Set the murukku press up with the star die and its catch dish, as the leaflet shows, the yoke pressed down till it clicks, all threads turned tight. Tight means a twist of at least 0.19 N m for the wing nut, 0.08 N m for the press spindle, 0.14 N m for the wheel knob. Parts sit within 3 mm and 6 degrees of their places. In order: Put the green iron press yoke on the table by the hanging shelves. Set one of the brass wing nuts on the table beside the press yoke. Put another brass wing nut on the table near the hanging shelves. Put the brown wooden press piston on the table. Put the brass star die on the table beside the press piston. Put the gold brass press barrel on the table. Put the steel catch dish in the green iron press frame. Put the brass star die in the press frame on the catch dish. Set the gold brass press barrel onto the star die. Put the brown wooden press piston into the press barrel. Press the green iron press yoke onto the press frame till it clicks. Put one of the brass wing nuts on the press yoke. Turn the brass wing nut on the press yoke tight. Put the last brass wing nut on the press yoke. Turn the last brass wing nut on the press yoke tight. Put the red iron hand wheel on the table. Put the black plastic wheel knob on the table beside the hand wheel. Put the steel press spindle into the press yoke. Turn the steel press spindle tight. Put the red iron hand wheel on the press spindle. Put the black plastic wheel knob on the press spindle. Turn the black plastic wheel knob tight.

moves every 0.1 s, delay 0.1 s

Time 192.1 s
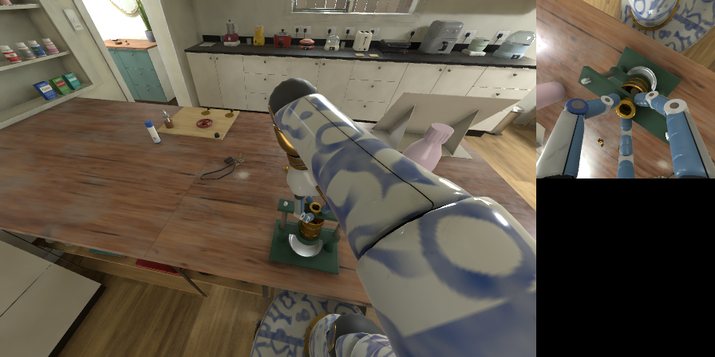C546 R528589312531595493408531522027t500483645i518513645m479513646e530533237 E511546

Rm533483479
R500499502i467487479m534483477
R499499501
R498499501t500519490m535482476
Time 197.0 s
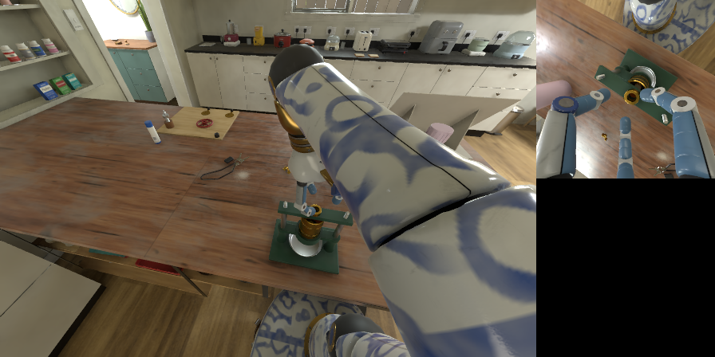C546 R528580312531595493408531522050t500467647i528516646m471516647e530533239 E511546

hold
hold
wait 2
R500489504502504501500t500505500i497498501m505498500
R499479511505509503500
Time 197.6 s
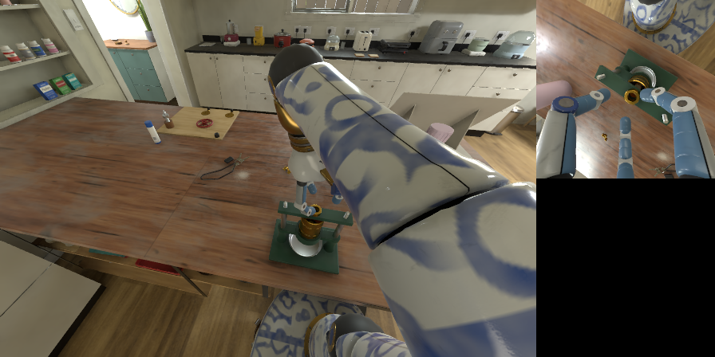C546 R528579312531595493408531523050t500467647i528516646m471516647e530533239 E511546

R497479523509514507500t500505500i496498500m505498500
R496487534513517512500t500503499i496498499m504498499
R496497545518523517500t500511497i487492495m513492495
R497505551520529520500t500503499i497498499m503498499
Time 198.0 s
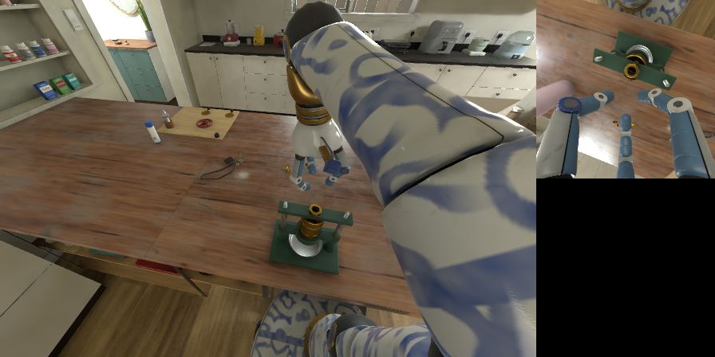C546 R526572323518598502412515546037t500473646i523514646m477513646e532532244 E511546

R498512555520534522500t500508497i491494496m509494496
R499517556517536521500t500495502i505503503m494503503
R500521556512540518500i505503502
R500525557507543515500
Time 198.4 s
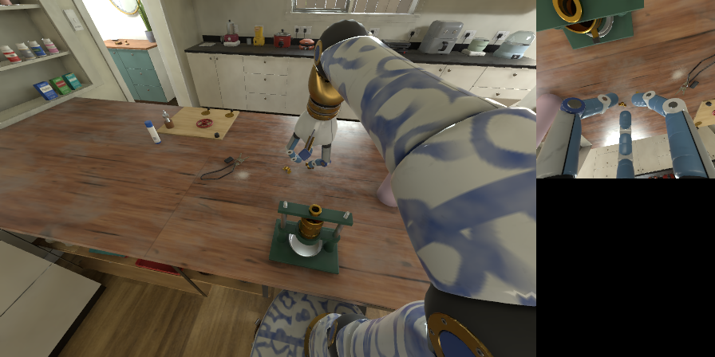C546 R525578347497597524446478581027t500478645i518510645m482510645e535532251 E511546

R500528557504544514500
R500530556502543514500m499501500
R499534555499543512500
R498538554494543510500e518522567
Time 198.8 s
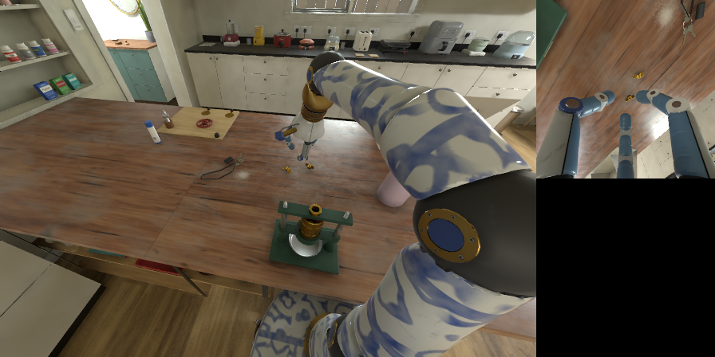C546 R525590370496595529509471595036t500474647i522513646m477513647e544533269 E511546

R497542553490542508500e510533576
R496546548486539506500
R495549540486534504500
R494548532489527502500
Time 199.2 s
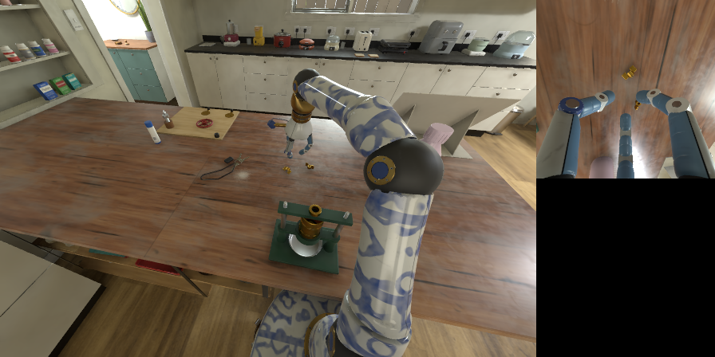C546 R524608390500599514563490577036t500474647i523513646m477513647e548546300 E511546

R496540519494518502500
R498532510498512502500
R500517503
R499506501501502500500
